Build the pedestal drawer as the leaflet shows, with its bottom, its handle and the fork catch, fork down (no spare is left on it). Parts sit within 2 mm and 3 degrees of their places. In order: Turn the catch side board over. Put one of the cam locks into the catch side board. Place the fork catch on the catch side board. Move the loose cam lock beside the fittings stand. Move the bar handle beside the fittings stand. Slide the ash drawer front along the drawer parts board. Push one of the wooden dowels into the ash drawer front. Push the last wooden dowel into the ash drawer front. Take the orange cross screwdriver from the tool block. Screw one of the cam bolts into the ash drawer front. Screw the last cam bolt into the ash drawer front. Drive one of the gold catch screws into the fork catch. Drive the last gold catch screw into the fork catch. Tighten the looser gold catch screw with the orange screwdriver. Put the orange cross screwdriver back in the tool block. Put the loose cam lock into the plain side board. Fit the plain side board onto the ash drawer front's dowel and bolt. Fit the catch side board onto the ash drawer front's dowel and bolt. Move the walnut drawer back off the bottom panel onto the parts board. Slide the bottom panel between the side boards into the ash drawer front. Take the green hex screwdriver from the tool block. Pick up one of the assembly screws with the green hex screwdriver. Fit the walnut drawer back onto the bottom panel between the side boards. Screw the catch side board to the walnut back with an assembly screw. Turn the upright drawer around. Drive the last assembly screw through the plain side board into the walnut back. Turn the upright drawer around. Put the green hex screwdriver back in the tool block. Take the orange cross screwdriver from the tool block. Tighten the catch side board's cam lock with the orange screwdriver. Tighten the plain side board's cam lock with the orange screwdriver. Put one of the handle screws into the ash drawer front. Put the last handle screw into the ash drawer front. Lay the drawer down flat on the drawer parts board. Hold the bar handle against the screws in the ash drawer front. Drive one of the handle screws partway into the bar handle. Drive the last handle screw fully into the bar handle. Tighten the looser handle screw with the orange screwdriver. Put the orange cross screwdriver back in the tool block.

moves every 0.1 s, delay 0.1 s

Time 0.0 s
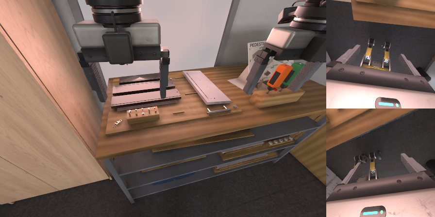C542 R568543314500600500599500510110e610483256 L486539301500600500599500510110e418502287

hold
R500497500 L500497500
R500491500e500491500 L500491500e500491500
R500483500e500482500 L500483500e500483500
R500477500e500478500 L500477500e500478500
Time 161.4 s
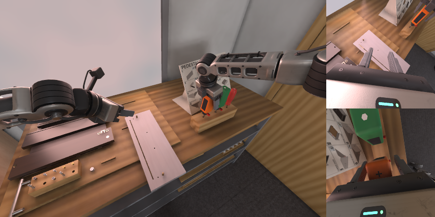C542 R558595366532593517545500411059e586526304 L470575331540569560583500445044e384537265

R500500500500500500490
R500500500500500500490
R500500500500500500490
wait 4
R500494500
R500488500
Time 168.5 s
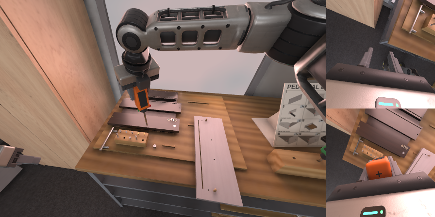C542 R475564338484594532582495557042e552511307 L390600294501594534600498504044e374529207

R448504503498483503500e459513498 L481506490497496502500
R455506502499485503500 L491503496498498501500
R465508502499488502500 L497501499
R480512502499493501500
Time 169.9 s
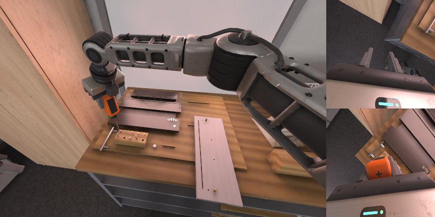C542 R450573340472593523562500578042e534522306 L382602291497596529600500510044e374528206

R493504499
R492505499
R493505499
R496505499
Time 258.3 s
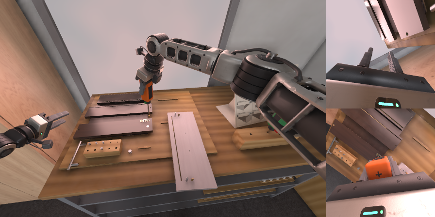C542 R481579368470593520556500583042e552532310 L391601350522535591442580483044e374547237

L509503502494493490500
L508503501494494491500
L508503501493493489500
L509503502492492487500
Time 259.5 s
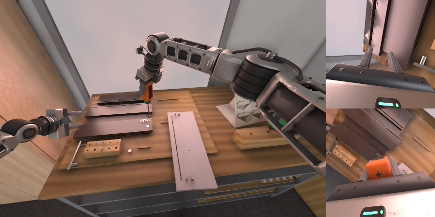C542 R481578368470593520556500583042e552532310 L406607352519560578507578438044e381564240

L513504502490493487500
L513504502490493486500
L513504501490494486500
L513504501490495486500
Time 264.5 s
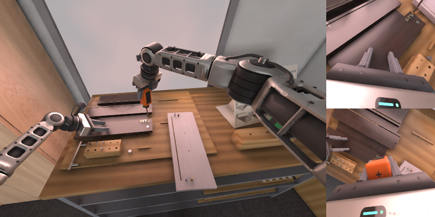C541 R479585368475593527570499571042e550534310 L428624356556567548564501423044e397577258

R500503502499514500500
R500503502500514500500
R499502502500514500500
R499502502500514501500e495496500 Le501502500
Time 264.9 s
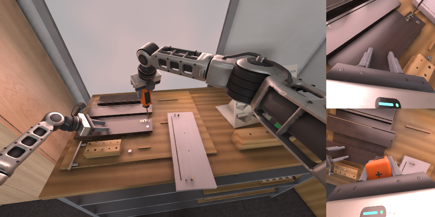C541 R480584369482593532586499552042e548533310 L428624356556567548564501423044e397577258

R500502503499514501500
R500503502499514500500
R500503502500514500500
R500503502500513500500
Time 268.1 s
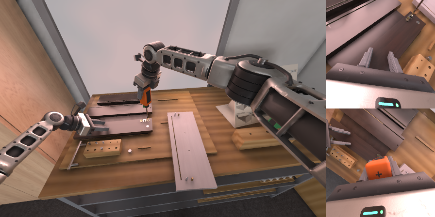C542 R478584368471593521558499582042e550535310 L428623356556567548564501423044e396576258

R500501503500512500500
R500500502500513500500
R500500502500513500500e500494500
R501500503500514500500
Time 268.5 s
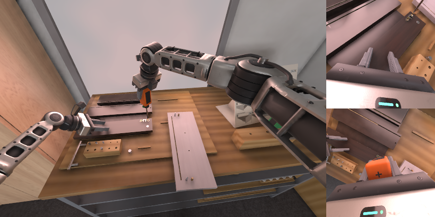C542 R479584368475593526571499570042e550534310 L428623356556567548564501423044e396576258

R501500502500514500500
R500501502500514500500
R500501502499514500500
R500500502500514500500
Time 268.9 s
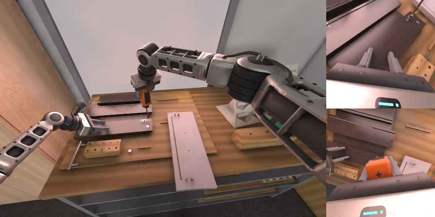C542 R480585369482593531586500551042e548532310 L428623356556567548564501423044e396576258

R500500502500513500500
R500500502500513500500
R501501502500514500500
R501501501500513500500
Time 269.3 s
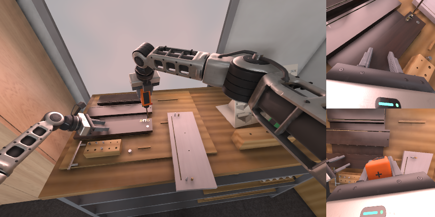C542 R480585369489593535595500532042e546532310 L428623356556567548564501423044e396576258

R500500501500512500500
R500500502500509500500
R500501502500506500500
R499501502
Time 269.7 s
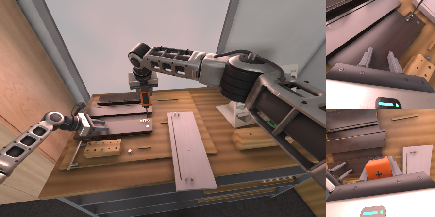C542 R480584369493593536598500519042e544532310 L428623356556567548564501423044e396576258

hold
hold
hold
hold
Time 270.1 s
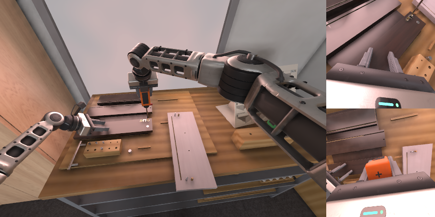C542 R480585369494593536598500518042e543532309 L428623356556567548564501423044e396576258

hold
R500501501e499496500 Le502503500
hold
hold
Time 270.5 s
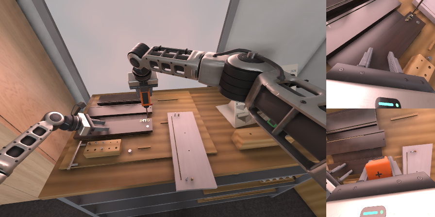C542 R480584369494593536598500518042e544531310 L428623356557567548564501423044e396576258

hold
hold
R499502501
R499503501
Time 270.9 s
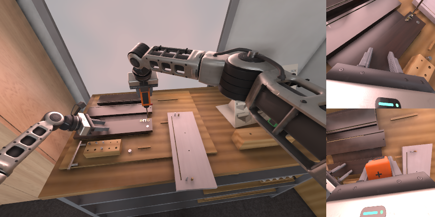C542 R480584369494593536598500518042e544531310 L428623356556567548564501423044e396576258

R500504501
R500504500
R500505500499501499500
R500506501
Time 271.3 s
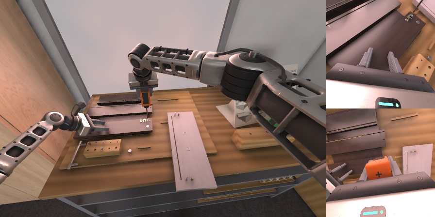C541 R480585369493593537598500518042e544531310 L428623356556567548564501423044e396576258

hold
hold
R500507501
hold
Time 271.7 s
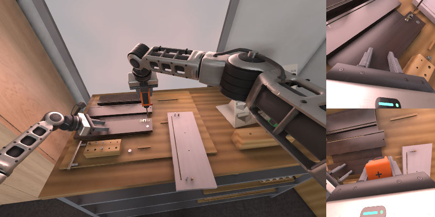C541 R481585369494593537599499517042e544531310 L428623356556567548564501423044e396576258

R500508500
hold
hold
R500508501498500500500
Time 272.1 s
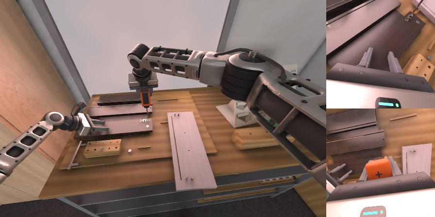C541 R481584369494592538599499517042e544531310 L428623356556567548564501423044e396576258

R499509501
hold
hold
hold
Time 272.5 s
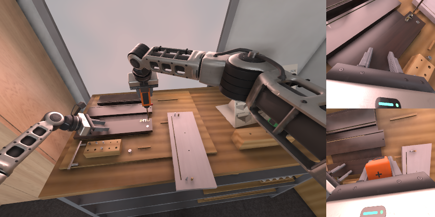C541 R481584369494593537599499517042e544531310 L428623356556567548564501423044e396576259

hold
hold
hold
hold
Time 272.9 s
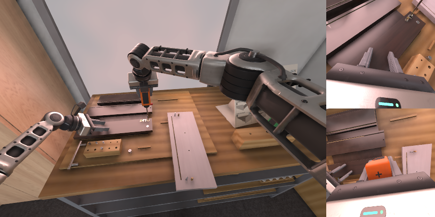C541 R481584369494592538599500517042e544531310 L428623356556567548564501423044e396576259

hold
hold
hold
hold
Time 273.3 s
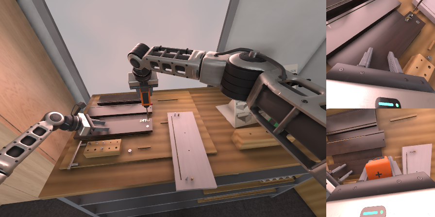C541 R481584369494592538599500517042e544531310 L428623356556567548564501423044e396576259

hold
hold
hold
hold
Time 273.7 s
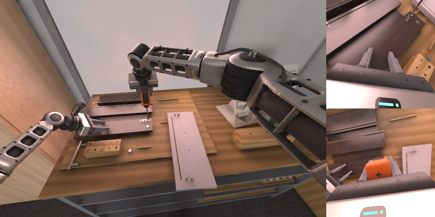C541 R481584369494592538599500517042e544531310 L428623356556567548564501423044e396576259

hold
hold
hold
hold
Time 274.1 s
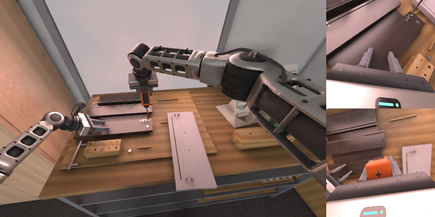C541 R481584369494592538599500517042e544531310 L428623356556567548564501423044e396576259

hold
hold
hold
hold
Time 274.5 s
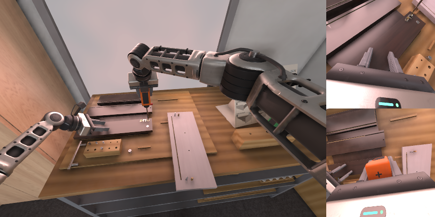C541 R481584369494592538599500517042e544531310 L428623356556567548564501423044e396576259

hold
hold
R501510499
hold
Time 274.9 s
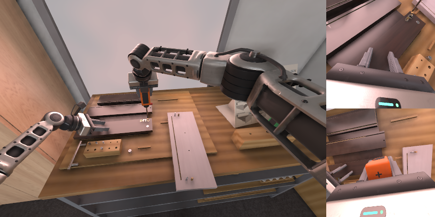C541 R480584370493592539599500517042e545531310 L428623356556567548564501423044e396576258

hold
hold
hold
hold
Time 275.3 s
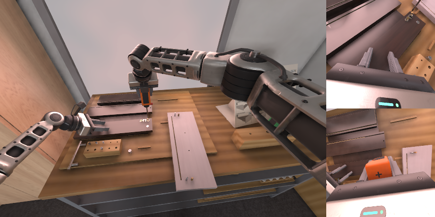C541 R481584370494592540599500517042e545531310 L428623356556567548564501423044e396576258

R499503501
R498499501
R498497501
R498496502
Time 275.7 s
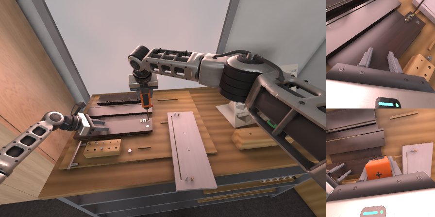C542 R481586369494593536599499517042e544532310 L428623356556567548564501423044e396576258

R499497503
R498497502
R498496502499499500500
R499496502499498500500
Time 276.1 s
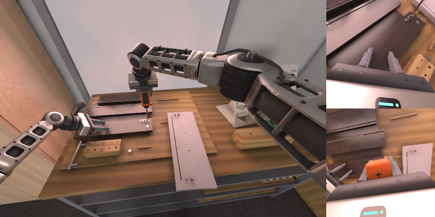C542 R480585369494593536598500517042e543531309 L428623355556567548564501423044e396576258

R499497501500494500500
R499497501500490500500
R498498501500487500500
R498500501500484500500
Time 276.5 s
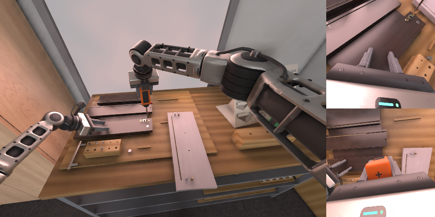C542 R480583369490593535596500528042e545530310 L428623355556567548564501423044e396576258

R498501501500483500500
R497501501500483500500
R497501500500483500500
R498500500499483500500
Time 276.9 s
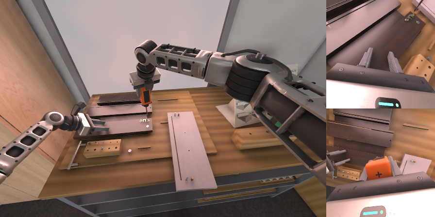C542 R479583369481593531585500552042e548532310 L428623355556567548564501423044e396576258

R498500500499482500500
R498500500500483500500e503499501
R498501500500484500500
R499500501500485500500
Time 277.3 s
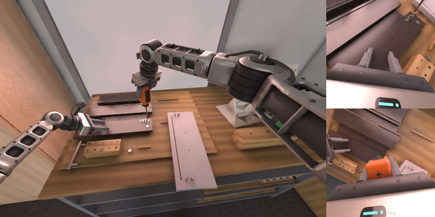C542 R479582368473593525569500573042e550532310 L428623356557567548564501423044e396576258

R499501501500488500500
R499500501500492500500
hold
hold
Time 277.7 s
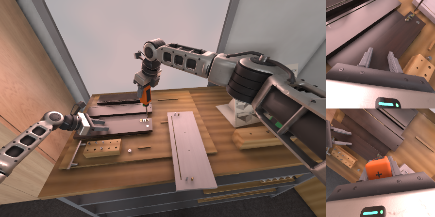C542 R479582368470593520556500583042e550533310 L428623355556567548564501423044e396576258

R499501501
hold
hold
R499499501500500499500
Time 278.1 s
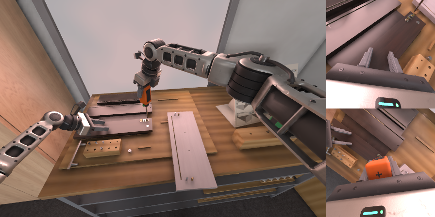C542 R478582368470593520557500582042e550533310 L428623356556567548564501423044e396576258

R498498500501499498500
R495498496503497497500
R491499492505495495500
R488499488507493492500
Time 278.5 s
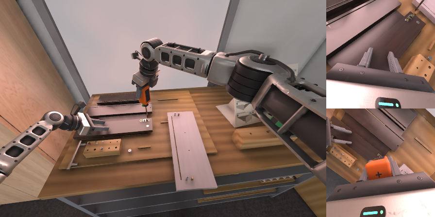C542 R477582366472593523554496584042e549532310 L428623356556567548564501423044e396576258

R486501485509491490500
R486504484510490490500
R486505484509491489500
R486506484509491488500
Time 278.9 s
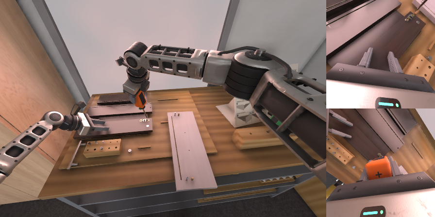C542 R472582359482593533540476588042e547530310 L428623356556567548564501423044e396576258

R485508484509491488500
R486510484509491488500e480495496
R487511485508491488500e478496495
R487512485508491487500e477497493
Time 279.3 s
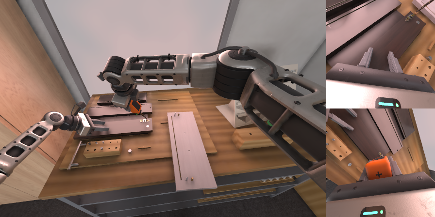C542 R466587352494590544522458588042e539529308 L428624355556567548564501423044e396577258

R488513486508492487500
R488513487507492487500
R489514488506493488500
R492511492505495491500
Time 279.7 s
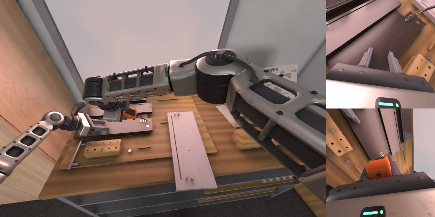C542 R461592345505584554501446584042e528528305 L428623356556567548564501423044e396576258

R495507495503496494500
R498503499
R499501500500500499500
hold
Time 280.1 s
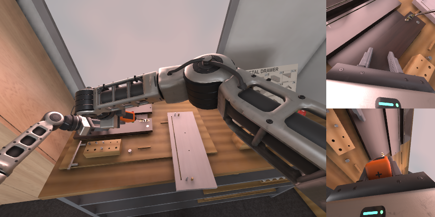C542 R459594343508581558493442581042e523530303 L428623356556567548564501423044e396576258

hold
R499502501501500499500
R499503500
R498504499503499498500
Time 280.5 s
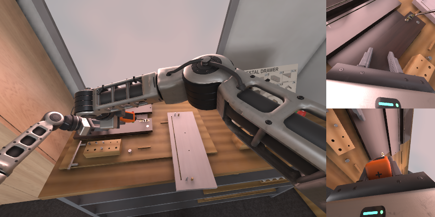C542 R459595343509581559493442581042e522530302 L428623356556567548564501423044e396576258

R498505498504499497500
R498506497504499497500
R499506498504500498500
R500506500503500499500e498508499
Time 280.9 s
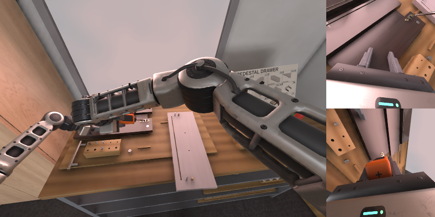C542 R458597341511577563490438578042e520531301 L428623356556567548564501423044e396576258

R500505501502500499500e500510500
R501504503e502508501
R501503503e502504501
R501502503e502501501
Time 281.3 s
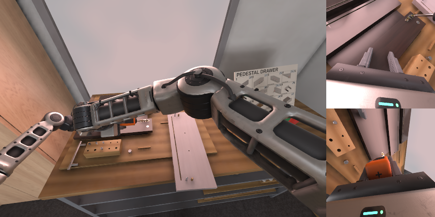C542 R459599342512575565489436576042e521535301 L428623356557567548564501423044e396576258

R500501503e500499500
R500502502
R500502502
hold
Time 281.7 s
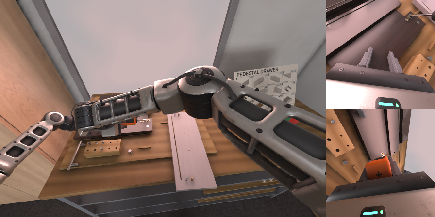C542 R459600342512575565489436576042e521535301 L428623356556567548564501423044e396576258

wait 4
R499500501
R498499500
R497497498
R496495497
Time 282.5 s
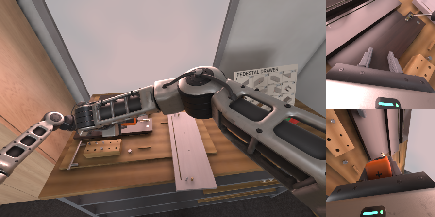C542 R459600342512575565490436576042e521535301 L428623356556567548564501423044e396576258

R496494497
R497492498498500501500
R500486502495500503500
R503479507492500506500
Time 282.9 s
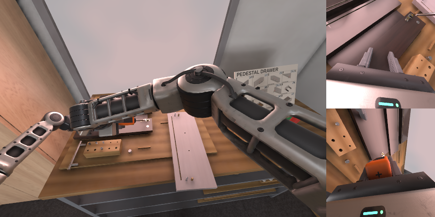C542 R458596340511577563490437577042e522533302 L428623356556567548564501423044e396576258

R507473510489500508500
R510470512488501510500
R517474513488503510500
R524481514489505510500e536491510
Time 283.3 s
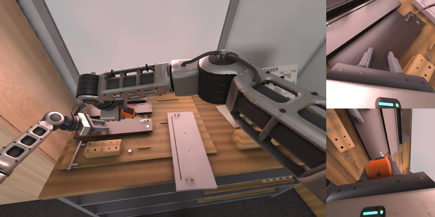C542 R461585344502586552498448586042e531528306 L428623356556567548564501423044e396576258

R532488515491508510500e541495509
R537492516492511510500e544501507
R540494516492512510500e543503505
R540494516492511510500e542502502
